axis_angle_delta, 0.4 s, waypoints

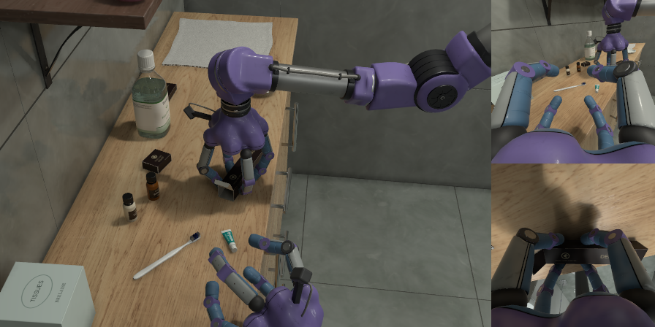R 691 -337 20, 0 0 -100, -98 -20 0, 52, tips 0 -37 178, 35 -2 178, -2 35 178, -34 2 178. L 739 17 136, 42 -91 -1, -73 -34 60, 80, tips 0 50 179, 50 0 179, 0 -50 179, -49 0 179. Camera 815 658 873, -11 -77 -63, -99 15 0

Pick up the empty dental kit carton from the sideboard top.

right position: 0.0 0.0 0.5; gripper: 3.8; thumb: 0.0 0.3 -0.1; index: -0.6 0.5 -0.3; middle: 0.5 -0.5 -0.2; ring: 0.4 -0.6 -0.2
left position: 0.0 0.0 0.0; gripper: 8.0; thumb: 0.0 -0.1 0.0; index: 0.0 0.0 0.0; middle: 0.0 0.0 0.0; ring: 0.0 0.0 0.0
